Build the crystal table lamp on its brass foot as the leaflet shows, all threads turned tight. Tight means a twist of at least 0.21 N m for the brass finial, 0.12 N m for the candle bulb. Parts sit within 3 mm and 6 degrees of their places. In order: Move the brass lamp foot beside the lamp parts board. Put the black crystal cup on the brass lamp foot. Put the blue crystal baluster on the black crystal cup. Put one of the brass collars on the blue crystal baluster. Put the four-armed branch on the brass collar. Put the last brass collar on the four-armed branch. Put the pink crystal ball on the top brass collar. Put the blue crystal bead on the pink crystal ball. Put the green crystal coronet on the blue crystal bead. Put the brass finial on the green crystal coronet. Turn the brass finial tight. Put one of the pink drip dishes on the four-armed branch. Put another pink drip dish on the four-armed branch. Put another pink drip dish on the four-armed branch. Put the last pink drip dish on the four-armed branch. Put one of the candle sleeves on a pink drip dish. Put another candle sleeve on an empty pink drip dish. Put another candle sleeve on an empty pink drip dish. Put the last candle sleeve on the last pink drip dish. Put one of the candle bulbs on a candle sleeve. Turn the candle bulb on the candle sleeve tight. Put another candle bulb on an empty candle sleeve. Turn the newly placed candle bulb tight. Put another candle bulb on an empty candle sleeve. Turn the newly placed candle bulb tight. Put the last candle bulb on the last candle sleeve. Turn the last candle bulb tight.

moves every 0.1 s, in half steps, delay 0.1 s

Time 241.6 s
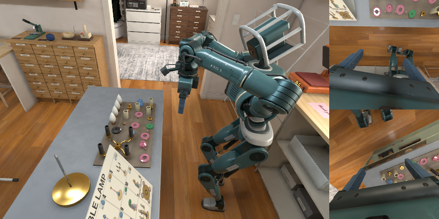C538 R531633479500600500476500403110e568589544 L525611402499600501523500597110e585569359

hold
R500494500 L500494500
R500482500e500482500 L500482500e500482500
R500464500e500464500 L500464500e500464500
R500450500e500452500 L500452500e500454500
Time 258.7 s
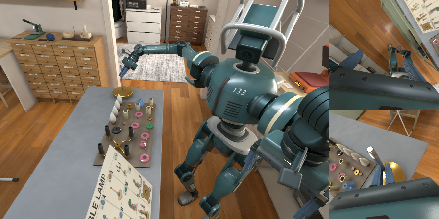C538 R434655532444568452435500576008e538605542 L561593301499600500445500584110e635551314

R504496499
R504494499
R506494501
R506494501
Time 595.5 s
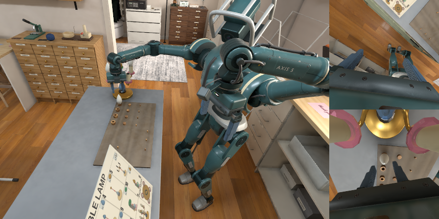C538 R436664498500600500596500528047e489610551 L542593352499600500460499592110e617552353

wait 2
R500506500
R500516500
R500530500
R499542498
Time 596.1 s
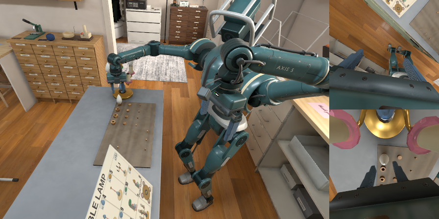C538 R436666498500600500596500528047e490611550 L542593352499600500460499592110e617552353

R500554500
R500558500
R500550500
R499538498
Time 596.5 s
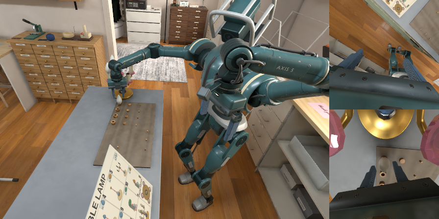C538 R436677498500600500596500528047e490615549 L542593352499600500460499592110e617552353

R500528500
R500518500
R500508500
hold
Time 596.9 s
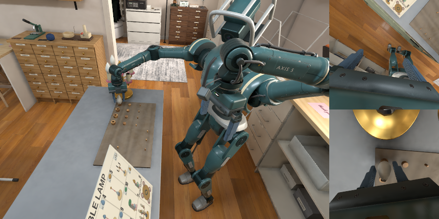C538 R436683498500600500596500528047e490617549 L542593352499600500460499592110e617552353

R500500500
R500500500500500500460
R500500500500500500460
R500500500500500500460
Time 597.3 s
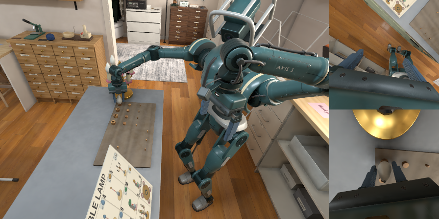C538 R436683498500600500596500528035e490617549 L542593352499600500460499592110e617552353

R500500500500500500465
hold
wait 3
R500492500
R500480500
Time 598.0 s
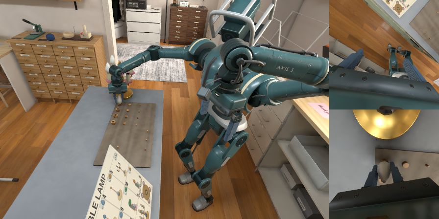C538 R436682498500600500596500528033e490617549 L542593352499600500460499592110e617552353

R500462500
R501444502
R504424505500496500500
R508408509500490500500
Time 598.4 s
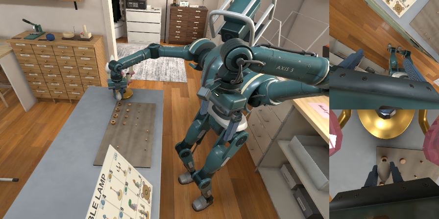C538 R436671499500600500596500529033e490613551 L542593352499600500460499592110e617552353

R513396515500482500500
R516394523500476500500
R519392526500470500500
R520396527502466499500
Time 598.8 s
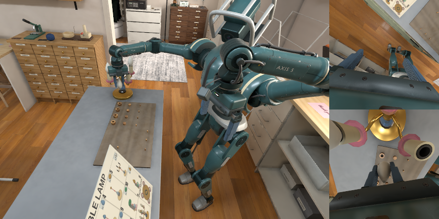C538 R440646503499600500588501548033e492605556 L542593352499600500460499592110e616552353

R521400529502464499500e511460519 Le500500500
R524410529500462497500
R524434532500462500500
R524460532500462500500
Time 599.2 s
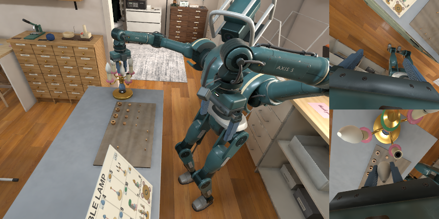C538 R444630509500600500574501567033e494598560 L542593352499600500460499592110e616552353

R524484532502462499500
R521496529500464500500
R519504523500470500500
R515508518500478500500
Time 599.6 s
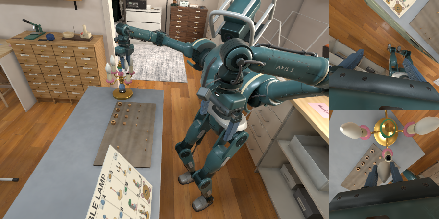C538 R449628515500600500555500584033e498598565 L542593352499600500460499592110e616552353

R509508514502484499500
R505506509
R504502505500496500500
hold
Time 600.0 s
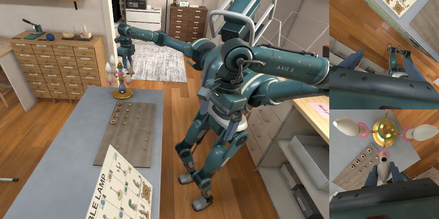C538 R450630517500600500548500588033e500599567 L542593352499600500460499592110e617552353

R500500500
hold
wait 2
R499504498
R497510500
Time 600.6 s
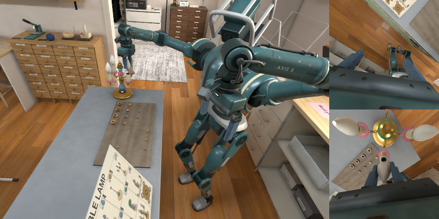C538 R450630517500600500548500588033e500599567 L542593352499600500460499592110e617552353

R496518501
R496520501
R498518501
R500516500
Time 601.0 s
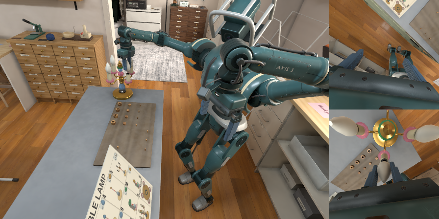C538 R449633517500600500548500588033e500600568 L542593352499600500460499592110e617552353

R500514500
R500510500
R500506500
hold
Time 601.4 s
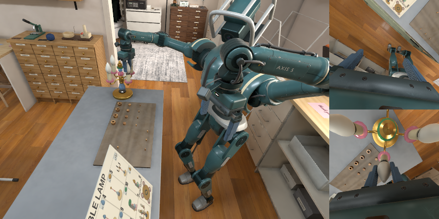C538 R450636517500600500548500588033e501600568 L542593352499600500460499592110e617551353

hold
R499504498500540500500
R499504498500580500500
R500504500499600498500
R500504500499600498500
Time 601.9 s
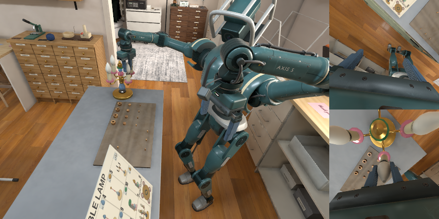C538 R450636517500600500575500566033e501601568 L542593352499600500460499592110e617552353

R500504500500602500500
R499504498500602500500e501494502 Le500500500
R499504498499602498500
R499504498500596500500
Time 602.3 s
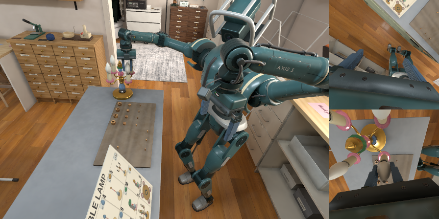C538 R450636517500600500600500499033e501600568 L542593352499600500460499592110e617552353

R499504498500562500500
hold
hold
hold
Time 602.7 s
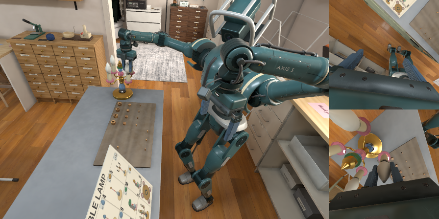C538 R450636517500600500593500464033e501600568 L542593352499600500460499592110e617552353

R499504498500500500510
R499504498500500500509
hold
hold
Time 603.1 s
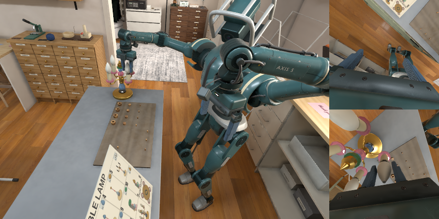C538 R449636517500600500593500464042e501600568 L542593352499600500460499592110e617552353

R500498500500476500500
R500498500500434500500
R500500500500404500500
R500500500500394500500
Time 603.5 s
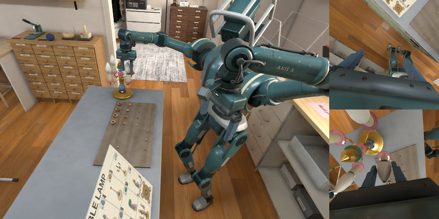C538 R450636517500600500600500503042e501601568 L542593352499600500460499592110e617552353

R500500500500390500500
R500500500500388500500
R500500500500390500500
R500500500500390500500e500496500
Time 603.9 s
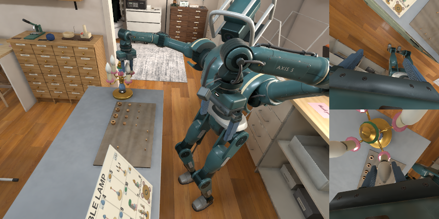C538 R450636517500600500568500573042e501601568 L542593352499600500460499592110e617552353

R500500500500390500500
R500500500500392500500
R500502500500392500500
R500500500500390500500
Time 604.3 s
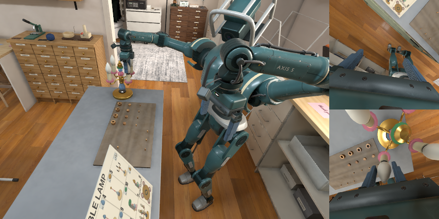C538 R449636517500600500495500600042e501601568 L542593352499600500460499592110e617551353

R500500500500390500500
R500500500498388501500
R500500500498390501500e503494503 Le500502500
R501500502500390500500
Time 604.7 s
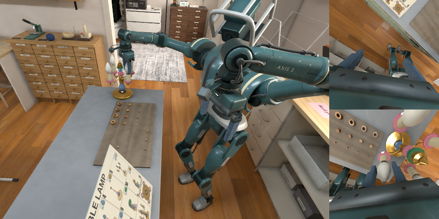C538 R449636517500600500425500566042e501601568 L542593352499600500460499592110e617551353

R500500500501390502500
R500500500500392500500
R500500500500390500500
R500500500500390500500
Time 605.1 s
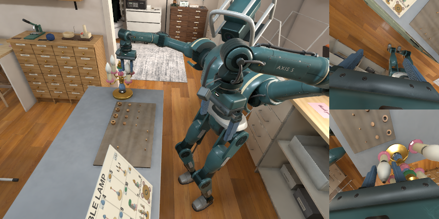C538 R450636517500600500400500493042e501601568 L542593352499600500460499592110e617551353

R500500500500390500500
R500500500500392500500
R500500500500414500500
R500500500500456500500
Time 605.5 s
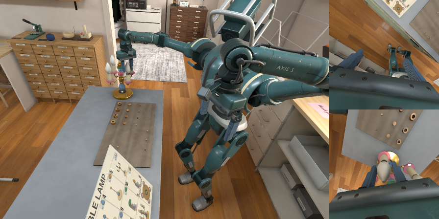C538 R450636517500600500431500428042e501601568 L542593352499600500460499592110e617551353

hold
hold
R500500500500500500460
hold
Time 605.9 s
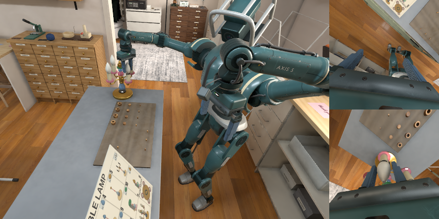C538 R450636517500600500435500424037e501601568 L542593352499600500460499592110e617551353

hold
hold
R500500500500524500500e501492502 Le500502500
R500500500500566500500
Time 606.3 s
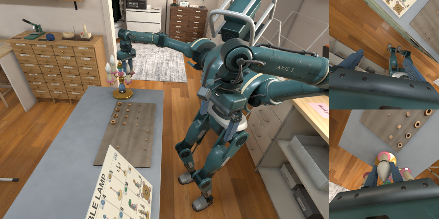C538 R450636517500600500431500428033e501601568 L542593352499600500460499592110e617551353

R500500500500598500500
R500500500500608500500
R500500500500610500500
R499500498500610500500
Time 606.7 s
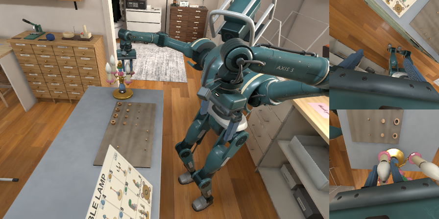C538 R450636517500600500400500494033e501601568 L542593352499600500460499592110e616552353

R499500498500610500500
R499500498500610500500
R499500498500610500500
R499500498500608500500e501494502 Le498500501
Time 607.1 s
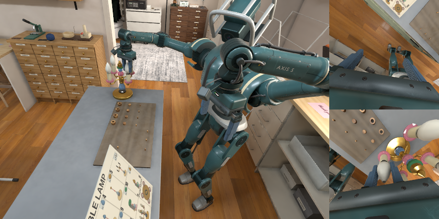C538 R450636517500600500426500567033e501601568 L542593352499600500460499592110e616552353

R499500498500610500500
R499500498500610500500
R497500500498610501500
R497500500498610501500
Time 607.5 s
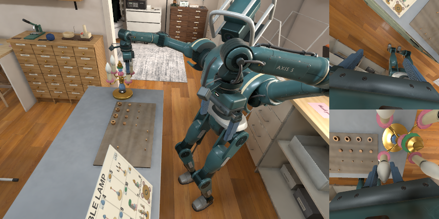C538 R450636517500600500496500600033e501601568 L542593352499600500460499592110e616552353

R497500500500610500500
R497500500500610500500
R498500501498610501500
R498500501498610501500e501496502
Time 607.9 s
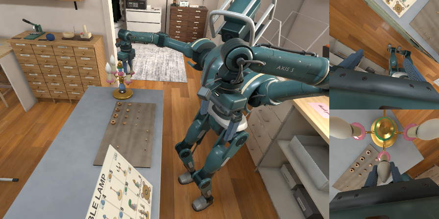C538 R450637517500600500568500573033e501601568 L542593352499600500460499592110e617552353

R498500501500612500500
R498500501498610501500
R498500501498610501500
R498500501500610500500
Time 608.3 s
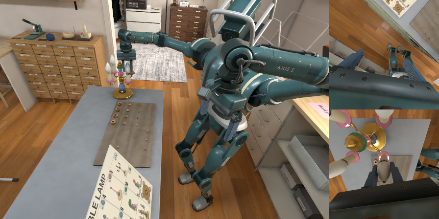C538 R450637517500600500600500502033e501601568 L542593352499600500460499592110e617551353

R498500501500588500500
R498500501500544500500
hold
hold
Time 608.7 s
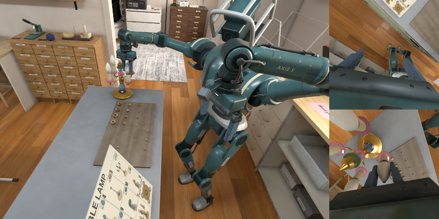C538 R450637517501600500593499463033e501601568 L542593352499600500460499592110e617551353

R500500500500500500510
R500500500500500500509
hold
hold
